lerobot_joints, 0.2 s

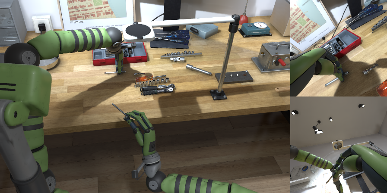R joints 28 81 57 136 -68 -73 -19, 420 142 868, 21 95 24, 34 -31 89, 7, tips 15 30 146, 23 53 144, 6 51 144. L joints 20 21 22 89 -60 56 65, 676 410 816, -5 -5 -100, -74 -67 7, 3, tips 15 -32 146, 23 -50 143, 6 -50 144. Torso joints 167. Camera -140 -351 1628, 60 45 -66, 60 -80 0
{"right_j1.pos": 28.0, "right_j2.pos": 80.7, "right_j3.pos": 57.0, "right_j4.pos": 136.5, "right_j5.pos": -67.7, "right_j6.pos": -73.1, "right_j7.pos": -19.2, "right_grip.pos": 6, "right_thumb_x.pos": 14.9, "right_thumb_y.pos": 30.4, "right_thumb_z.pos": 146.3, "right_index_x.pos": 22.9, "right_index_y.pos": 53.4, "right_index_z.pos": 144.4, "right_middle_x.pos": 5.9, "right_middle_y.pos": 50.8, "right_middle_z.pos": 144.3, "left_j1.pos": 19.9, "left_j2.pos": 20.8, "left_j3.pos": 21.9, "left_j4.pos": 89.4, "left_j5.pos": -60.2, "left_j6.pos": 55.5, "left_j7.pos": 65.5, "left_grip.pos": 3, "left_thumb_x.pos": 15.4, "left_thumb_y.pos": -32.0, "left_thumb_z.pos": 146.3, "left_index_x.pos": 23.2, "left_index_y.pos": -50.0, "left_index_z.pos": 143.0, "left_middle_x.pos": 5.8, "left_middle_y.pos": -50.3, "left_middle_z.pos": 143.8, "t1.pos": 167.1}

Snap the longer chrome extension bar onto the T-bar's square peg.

{"right_j1.pos": 28.0, "right_j2.pos": 80.7, "right_j3.pos": 57.1, "right_j4.pos": 136.5, "right_j5.pos": -67.7, "right_j6.pos": -73.1, "right_j7.pos": -19.3, "right_grip.pos": 0, "right_thumb_x.pos": 17.4, "right_thumb_y.pos": 39.6, "right_thumb_z.pos": 146.2, "right_index_x.pos": 20.8, "right_index_y.pos": 42.6, "right_index_z.pos": 139.6, "right_middle_x.pos": 5.9, "right_middle_y.pos": 51.0, "right_middle_z.pos": 144.5, "left_j1.pos": 25.6, "left_j2.pos": 13.8, "left_j3.pos": 23.0, "left_j4.pos": 97.8, "left_j5.pos": -55.6, "left_j6.pos": 47.4, "left_j7.pos": 55.4, "left_grip.pos": 0, "left_thumb_x.pos": 15.8, "left_thumb_y.pos": -38.0, "left_thumb_z.pos": 146.2, "left_index_x.pos": 22.7, "left_index_y.pos": -47.4, "left_index_z.pos": 142.1, "left_middle_x.pos": 5.7, "left_middle_y.pos": -49.0, "left_middle_z.pos": 143.5, "t1.pos": 166.9}
